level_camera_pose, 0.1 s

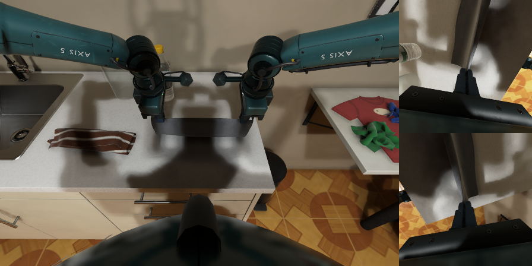R 128 376 398, 0 97 23, 1 -23 97, 4. L -114 379 405, 0 97 22, -2 22 -97, 4. Base. Head 0 48. Camera 1407, 0 74 67, 100 0 0
R532594349500597523501477597004 L472595351500597522498522403004 B500500500 E500500

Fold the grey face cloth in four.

R532598345500596529501471596003 L471599347500596529498529404004
